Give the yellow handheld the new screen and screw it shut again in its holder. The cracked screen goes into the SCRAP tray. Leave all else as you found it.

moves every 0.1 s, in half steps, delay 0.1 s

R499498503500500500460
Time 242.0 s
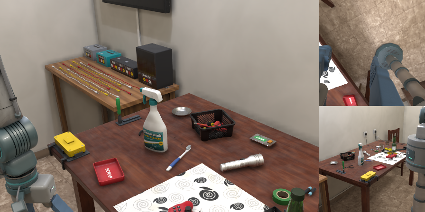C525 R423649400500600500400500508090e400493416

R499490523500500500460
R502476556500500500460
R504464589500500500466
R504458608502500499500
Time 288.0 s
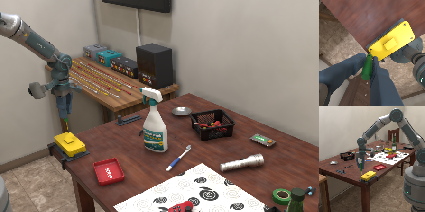C525 R387665588490599506459501409017e357542519

R494494506501622502500
R496496508501624502500
R498496507502622499500
R500498506501620497500
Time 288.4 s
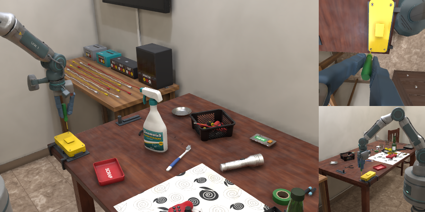C525 R386664590497599511404500472017e354540517

R502496506500618500500
R504498505500618500500
R506498504500620500500
R505498503499624498500
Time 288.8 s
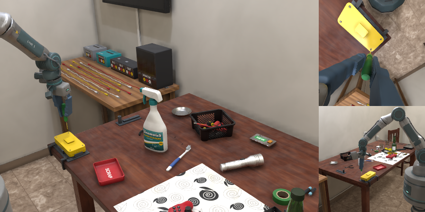C525 R387664591506599509415500552017e352540518

R506496500499626498500
R508496499499624498500
R508498498500624500500
R507498496500624500500
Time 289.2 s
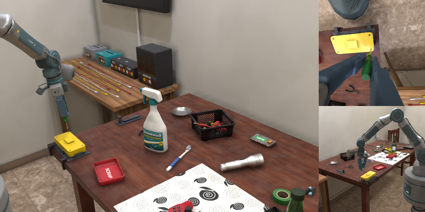C525 R389664592511599501485501599017e351542522

R506498494499626498500
R504496492499624498500
R503496491499624498500
R501496489499622498500
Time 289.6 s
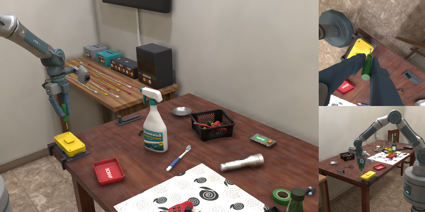C525 R390664591508599492567501575017e354545525

R499498492500586500500
R499498496498538501500
hold
R497498499500500500500
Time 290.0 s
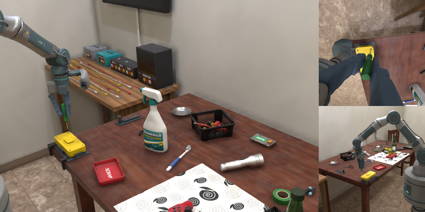C525 R390664590502599489597501524017e356547526

hold
hold
hold
hold
hold
